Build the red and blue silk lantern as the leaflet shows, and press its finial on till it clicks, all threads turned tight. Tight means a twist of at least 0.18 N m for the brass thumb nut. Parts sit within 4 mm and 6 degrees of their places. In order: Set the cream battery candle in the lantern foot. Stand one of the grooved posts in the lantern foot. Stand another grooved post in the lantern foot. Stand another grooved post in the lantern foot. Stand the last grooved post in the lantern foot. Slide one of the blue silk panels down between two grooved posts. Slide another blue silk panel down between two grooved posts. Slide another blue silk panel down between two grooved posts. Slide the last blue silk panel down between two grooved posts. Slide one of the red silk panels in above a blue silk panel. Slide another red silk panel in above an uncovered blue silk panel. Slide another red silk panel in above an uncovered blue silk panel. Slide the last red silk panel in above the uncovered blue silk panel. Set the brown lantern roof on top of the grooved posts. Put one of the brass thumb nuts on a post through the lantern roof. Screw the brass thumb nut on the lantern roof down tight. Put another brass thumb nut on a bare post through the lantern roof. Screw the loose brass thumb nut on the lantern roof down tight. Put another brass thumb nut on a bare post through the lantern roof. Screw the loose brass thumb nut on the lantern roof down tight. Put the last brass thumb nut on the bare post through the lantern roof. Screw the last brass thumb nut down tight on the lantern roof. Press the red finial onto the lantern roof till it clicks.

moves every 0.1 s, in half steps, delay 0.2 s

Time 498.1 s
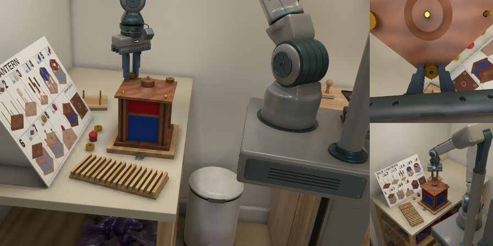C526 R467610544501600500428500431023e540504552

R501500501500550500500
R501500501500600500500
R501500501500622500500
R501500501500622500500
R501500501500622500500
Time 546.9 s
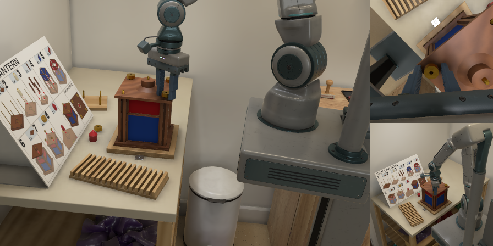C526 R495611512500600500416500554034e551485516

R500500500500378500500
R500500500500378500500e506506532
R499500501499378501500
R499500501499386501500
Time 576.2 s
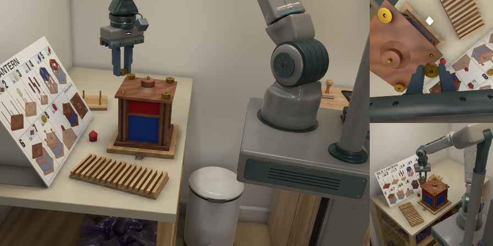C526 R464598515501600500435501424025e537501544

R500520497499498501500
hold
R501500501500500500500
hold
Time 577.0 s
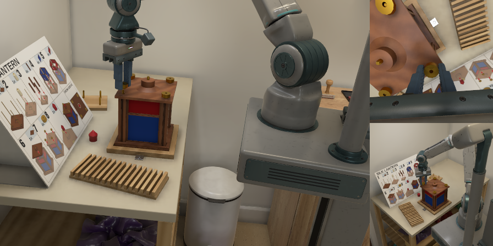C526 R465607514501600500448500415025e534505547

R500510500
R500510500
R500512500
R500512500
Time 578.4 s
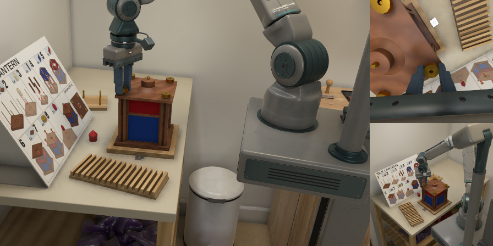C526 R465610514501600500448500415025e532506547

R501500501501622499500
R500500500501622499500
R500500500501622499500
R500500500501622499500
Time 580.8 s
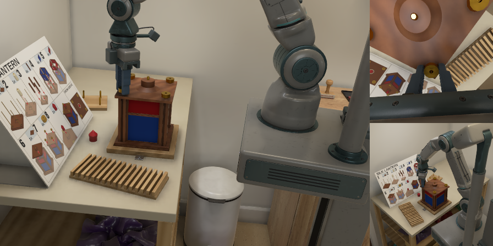C526 R465610514500600500547499412035e530493501

R500500500500378500500e504498534
R500500500500378500500
R500500500500378500500
R500500497500378500500
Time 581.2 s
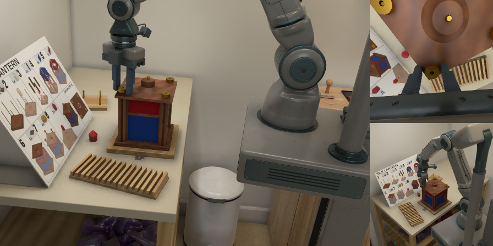C526 R465610514500600500591500459034e530493506

R501500499500378500500
R500500500499378499500
R500500500499378499500e502504540
R500500500500378500500
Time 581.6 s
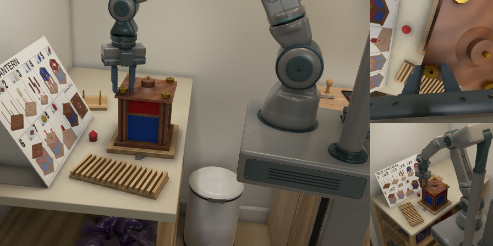C526 R465610514500600500589500546034e531493512

R501500501499380501500
R500500500499380499500
R500500500499378499500
R500500500500378500500
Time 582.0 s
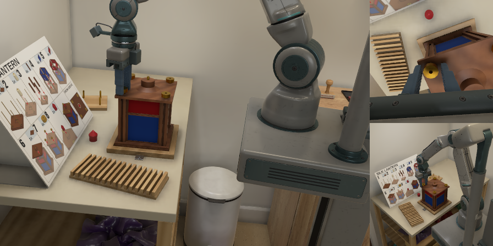C526 R465610514500600499520500598034e532494520

R501502501500378500500
R500502500500378500500e503514544
R500500500499378501500
R500500500499380499500
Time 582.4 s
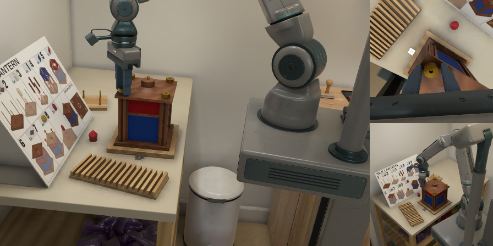C526 R465610514501600500436501576034e532496527

R500500500500380500500
R499500499500378500500
R501500501499378499500
R500500500499378499500e501528552
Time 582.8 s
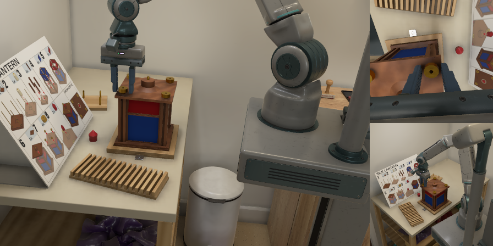C526 R465610514501600500400501498034e532499536

R500502500499388501500
R500500500499428501500
hold
hold
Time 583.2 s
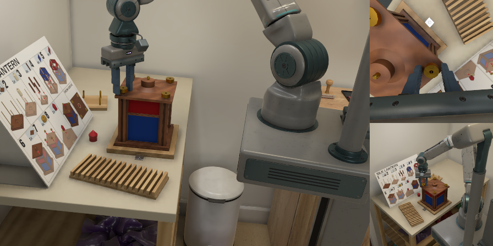C526 R465610514501600500431501428034e532505546

hold
R500500500500550500466
R500500500500600500500
R501500499501620499500
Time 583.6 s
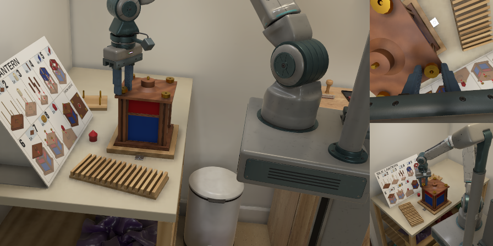C526 R465610514501600500448500415034e532506547

R503500500501622499500
R500500500501622499500
R500500500501622499500e498484460
R500500500500622500500
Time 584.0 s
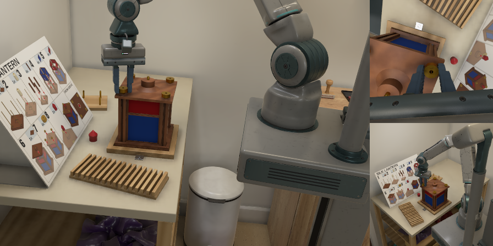C526 R465610514501600500406501467024e532500538

R500498500500622500500
R500498500501622499500
R500498500501622499500
R499498501501622501500
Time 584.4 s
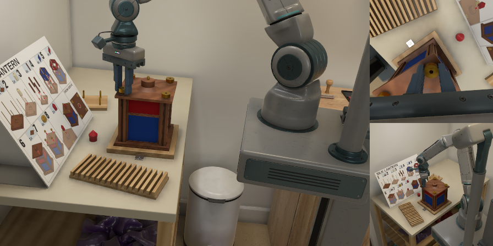C526 R465610514501600499416501554024e532497529

R499498501501622501500
R499498501500622500500
R499498501500622500500e498496473
R499498501501622499500
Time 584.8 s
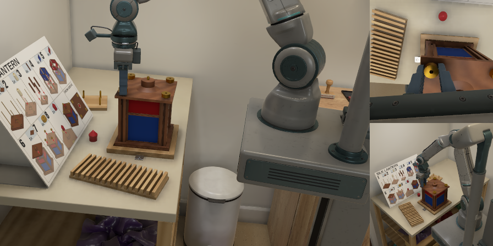C526 R465610514500600499490501599024e532495521

R499498501501622499500
R500498503501620501500
R500498503501620501500
R500498503501622499500
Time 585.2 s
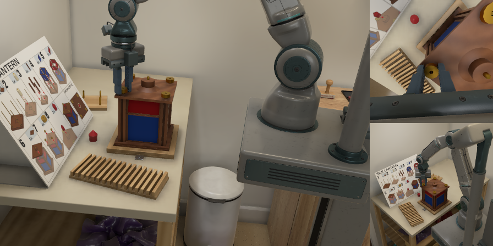C526 R465610514501600499571500570023e531494514

R500498503501622499500
R500498503503622500500
R501498501503622500500
R501498501501622501500e496500475
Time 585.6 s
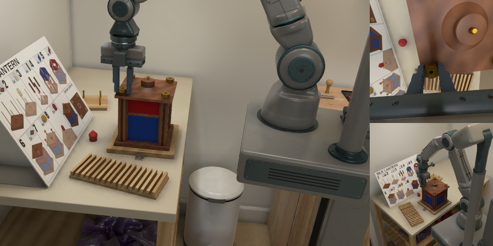C526 R465610514500600499599500488023e530493507

R500498503501606501511
R500498503501522499500
R500498503501432499500
R500498503500386500500
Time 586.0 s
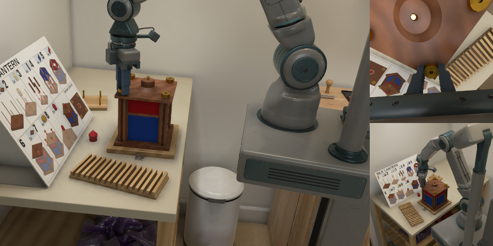C526 R465610514500600499554500416023e529493502

R500498503499376501500
R501500499500376500500
R501502499500378500500
R500500500500378500500
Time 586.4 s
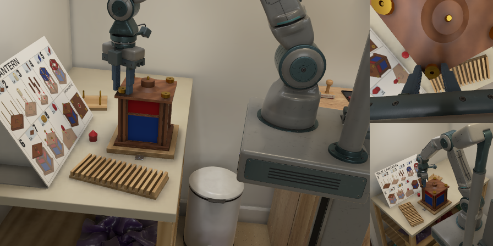C526 R465610514500600499591500459034e530493506

R500500500500378500500e506502538
R501500499500378500500
R500500500499378499500
R500500500499378499500
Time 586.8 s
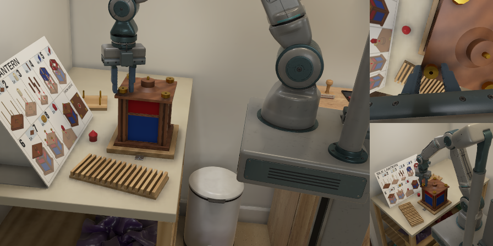C526 R465610514500600500594500535034e531493513

R500500500499378499500
R501500501500378500500
R500500500499380501500
R501500499499380499500
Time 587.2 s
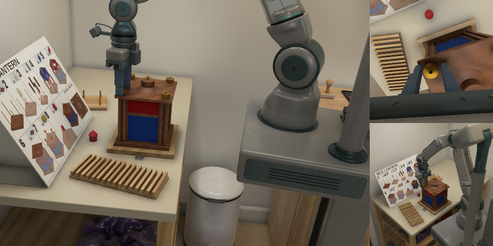C526 R465610514501600499520500598034e531494520

R500500500499378499500
R500502500500378500500e503514544
R500502500499378501500
R501500501500378500500
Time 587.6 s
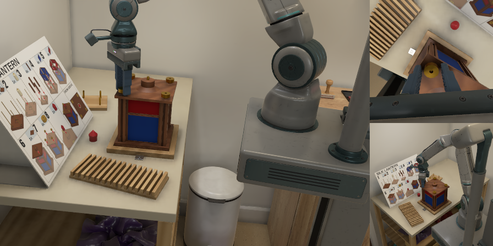C526 R465610514501600499436501577034e532496527

R500500500500378500500
R500500500500380500500
R500500500499380499500
R500500500499378499500e501528552
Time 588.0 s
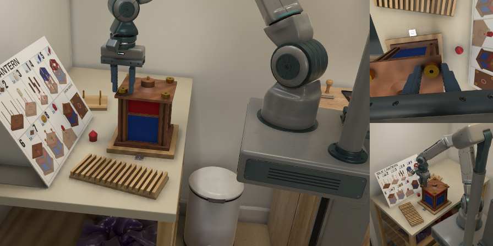C526 R465610514501600500400501508034e532500536

R500500500499386501500
R500500500499428501500
hold
R499500499500496500500
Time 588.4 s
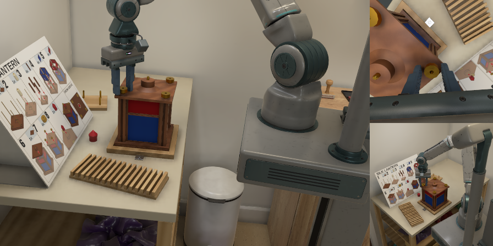C526 R465610514501600500438501422034e532505546

hold
hold
R500500500500552500466
R500500500500600500500
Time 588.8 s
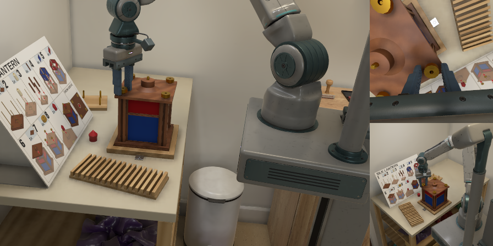C526 R465610514501600500448500415034e532506547

R503500500501620499500
R501500501501622499500
R501500501501622499500
R501498501501622499500e500482459
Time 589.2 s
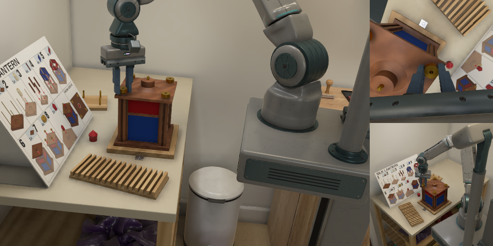C526 R465610514501600500410501457023e532502541

R501498501501622499500
R501498501501622499500
R501498501501622499500
R501498501501622499500
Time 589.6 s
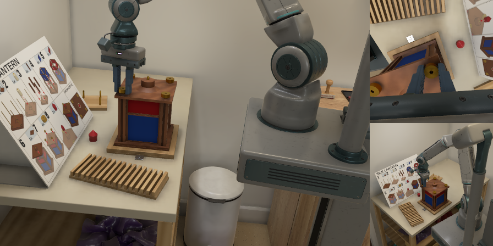C526 R465611514500600499410501544023e532498531

R501498501501622499500
R501498501501622499500
R501498501501622499500
R500498503501622499500e496496475
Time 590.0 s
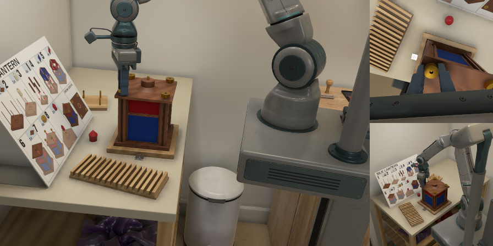C526 R465611514500600499468501595023e532495523

R500498503501622499500
R500498503500622500500
R500498503501622499500
R500498503501622499500
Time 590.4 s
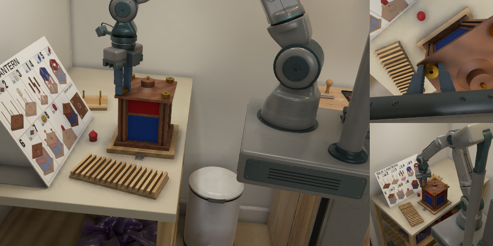C526 R465611514500600499563501578023e531494516

R500498503503622500500
R500498503503620500500
R500498503501620499500
R500498503501622499500
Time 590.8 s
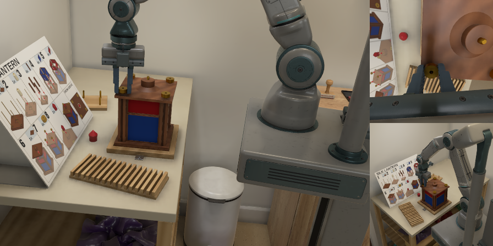C526 R465611514500600499599500510023e530493509

R501498501503622500500
R501500501503606500511
R501498501500522500500
R501498501500432500500e504498525
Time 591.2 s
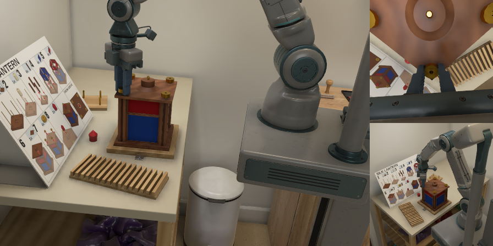C526 R465611514500600500562500422023e529493502

R500500503500386500500
R500500500500378500500
R499500499500378500500
R500500500500378500500
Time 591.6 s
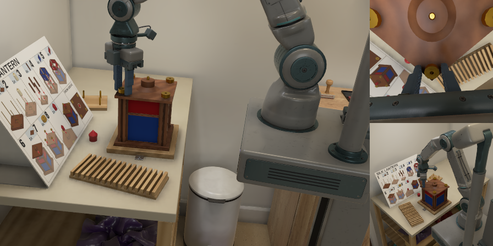C526 R465610514500600500572500431034e530493505

R500500500500378500500
R501500499500378500500
R501500499499378499500
R500500500499378499500
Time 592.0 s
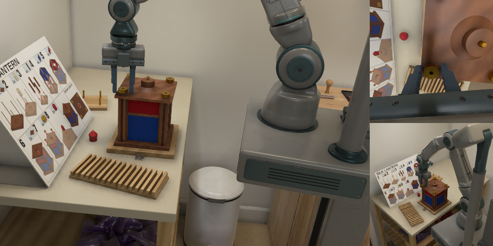C526 R465610514500600500597500525034e531493511

R499500501500378500500e503506538
R500502500500378500500
R501502501499380499500
R500500500499380499500
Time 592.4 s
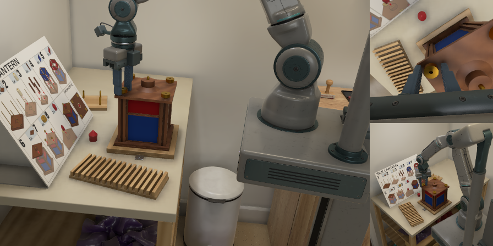C526 R465610514500600500541500591034e531494518

R500500500499378501500
R501500499499378501500
R501500501500378500500
R500500500500378500500e502516545
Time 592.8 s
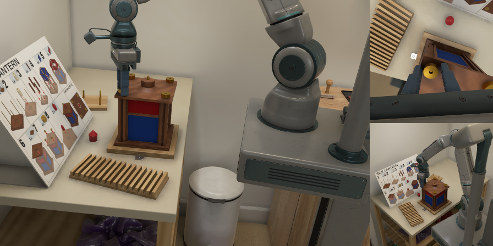C526 R465611514501600499454501589034e532496525

R500500500500378500500
R501500501500380500500
R500500500500380500500
R500500500499378499500
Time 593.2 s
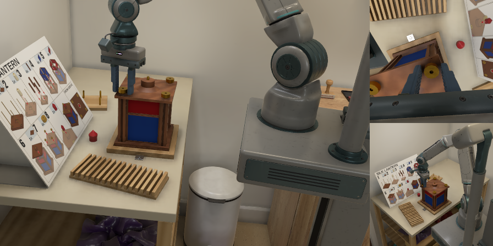C526 R465611514501600500405501530034e532499534

R500500500499378499500
R500500500499386501500e501528550
R500500500499428501500
R500500500500474500500
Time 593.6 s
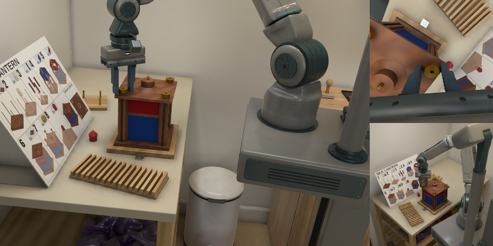C526 R465610514501600500423501436034e532503543

hold
hold
R500500503500550500466
R500500503500600500500
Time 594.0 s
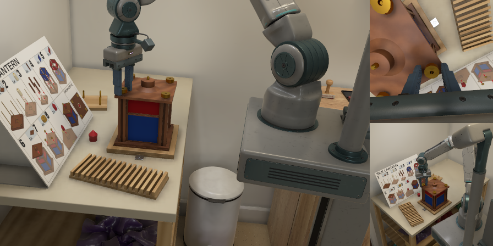C526 R465610514501600500448501415034e532506548

R501500501501622499500
R501500501501624499500
R501500501503622500500
R501500501503622500500
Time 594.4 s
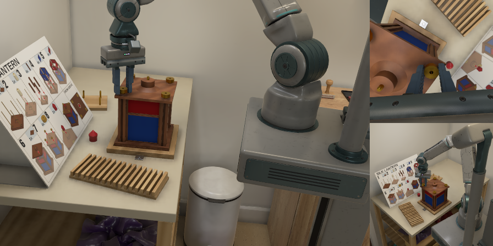C526 R465611514501600499410501457025e532502541

R501500501501622499500e500486462
R501500501500622500500
R501500501501622499500
R501500501501622499500
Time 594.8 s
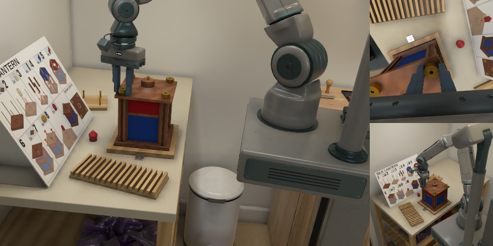C526 R465611514501600500406501533025e532498531

R501500501500622500500
R501500501500622500500
R501500501501622499500
R501500501501622499500
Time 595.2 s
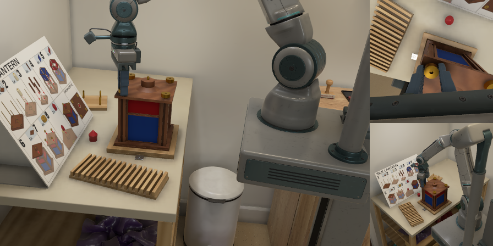C526 R465611514500600499478501598025e531495523

R501500501501622499500
R501498501501622499500e498496473
R500498503501622499500
R500498503501622499500
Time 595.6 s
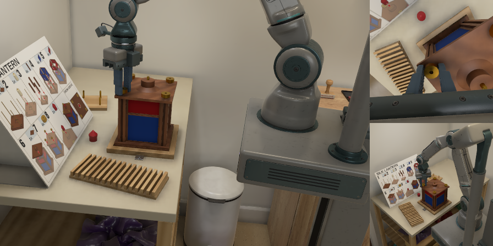C526 R465611514500600499563501578025e531494515

R500498503503622500500
R500498503503622500500
R500498503501622501500
R500498503501622501500
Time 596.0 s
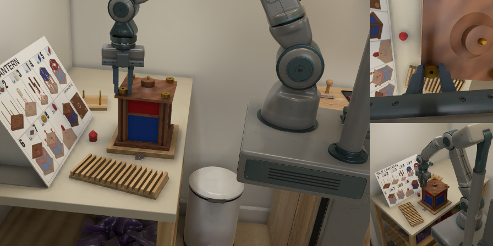C526 R465611514500600499600500499025e530493509

R500498503500622500500
R500498503501604499510
R501500501503522500509e500500500
R500500500501432501500
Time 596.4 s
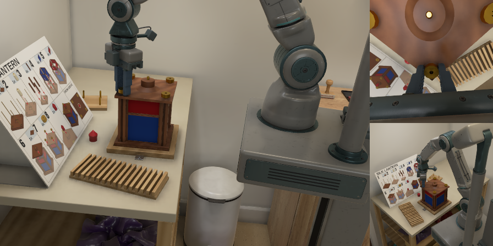C526 R465611514500600499570499429025e529493502

R500500500500386500500
R500500500499378499500
R500500500499378499500
R500500500500378500500
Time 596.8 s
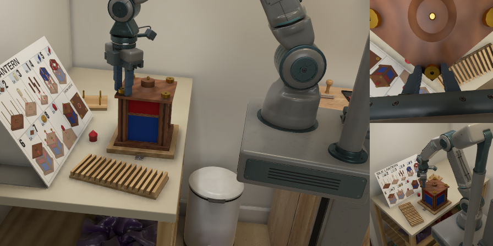C526 R465611514500600500580500439034e530493505

R500500500499378501500
R500500500500378500500
R500500500500378500500
R500500500499378499500
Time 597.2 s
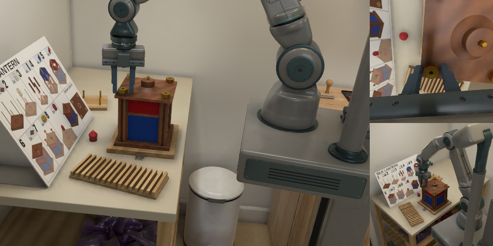C526 R465611514500600500597500524034e530493511

R500500500499378499500
R500500500500378500500e503506538
R501500499500378500500
R501500501500380500500
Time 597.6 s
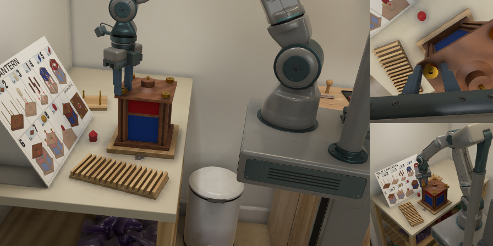C526 R465611514500600499551500586034e531494517

R500500500499380499500
R500500500499378499500
R500500500500378500500
R500502500499378501500e503516544
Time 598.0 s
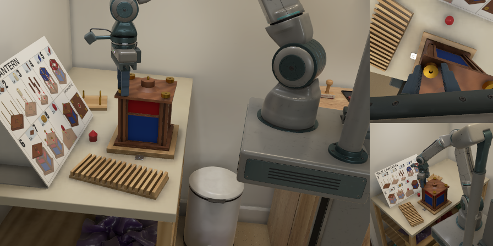C526 R465611514501600500455501589034e531496525

R500502500500378500500
R501500501500378500500
R500498500500378500500
R500500500499380499500e501526552
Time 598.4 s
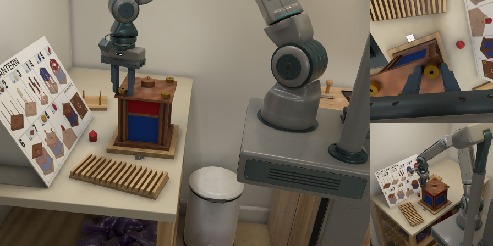C526 R465611514501600500402501520034e532499534

R499500501499380499500
R500502500499386501500
R501500499499428501500
R501500499500474500500
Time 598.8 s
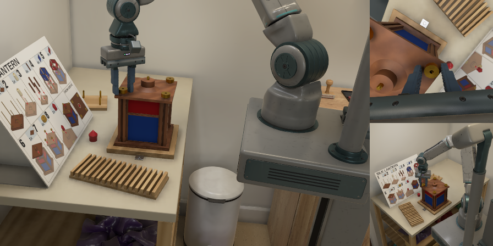C526 R465611514501600500423501436034e532504544

hold
R500500500500500500500
hold
hold
